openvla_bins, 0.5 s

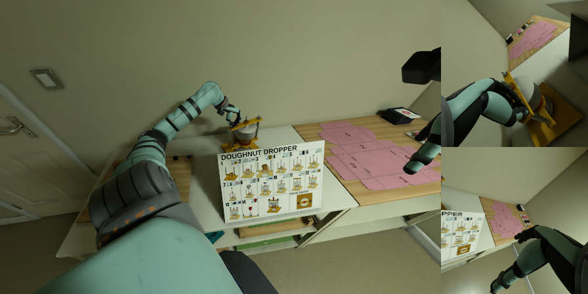R 306 6 225, 5 72 69, 79 -45 42, 81, tips 13 -10 103, 18 89 104, 3 90 105. L 62 -112 713, 5 73 69, -88 36 -31, 15, tips 21 -26 103, 19 -54 104, 2 -55 105. Base. Head 52 41. Camera 654, -4 -73 -69

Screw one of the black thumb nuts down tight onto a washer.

128 128 128 128 128 128 255 128 128 128 128 128 128 128 128 128 128 128 128 129 135 136 1 126 128 128 128 128 128 128 128 128 128 128 128 128 128
